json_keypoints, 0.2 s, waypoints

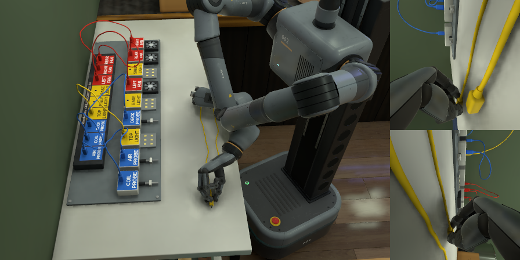R 369 -189 17, -29 -75 -59, 85 -48 19, 3, tips 17 37 123, 25 62 127, 6 53 124, -13 41 66. L 545 205 17, 36 71 -61, -93 31 -19, 5, tips 17 -35 123, 25 -60 125, 6 -53 123, -13 -40 66. Base. Camera 896 770 1040, -31 -60 -74, -89 46 0
{"right": {"points": [403.3, -99.4, 88.3, 358.5, -183.8, 14.8, 378.6, -195.1, 19.3], "thumb": [16.6, 37.3, 123.5], "index": [24.8, 61.6, 126.6], "middle": [5.6, 53.0, 124.0], "ring": [-13.1, 40.5, 65.9]}, "left": {"points": [502.2, 119.5, 90.1, 533.3, 208.4, 14.7, 556.6, 200.7, 19.4], "thumb": [16.5, -34.7, 123.2], "index": [24.6, -59.6, 125.5], "middle": [5.6, -52.7, 123.4], "ring": [-13.1, -40.0, 65.8]}, "base": [0.0, 0.0, 0.000]}

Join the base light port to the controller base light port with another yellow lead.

{"right": {"points": [402.8, -100.4, 84.6, 358.6, -184.9, 11.1, 375.7, -194.6, 14.6], "thumb": [18.4, 49.0, 119.8], "index": [23.8, 48.6, 122.8], "middle": [5.6, 50.9, 123.0], "ring": [-13.1, 40.5, 63.3]}, "left": {"points": [502.1, 120.0, 88.0, 534.7, 208.3, 12.8, 553.4, 202.1, 16.4], "thumb": [17.7, -44.2, 119.6], "index": [23.6, -50.7, 122.6], "middle": [5.6, -50.7, 122.4], "ring": [-13.1, -40.0, 62.7]}}
